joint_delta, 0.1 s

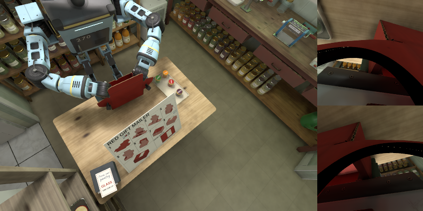R joints 114 20 -93 74 -74 98 -125, 517 -106 47, -33 -1 -94, 0 -100 1, 9. L joints 128 18 -116 75 -58 84 -130, 521 114 46, -31 1 -95, 2 -100 -1, 9. Torso joints 419. Base. Camera 1023 -134 950, -29 29 -91, 53 84 10

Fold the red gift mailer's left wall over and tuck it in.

R500498499498500502499491 L501499499500500498506492 B512533479
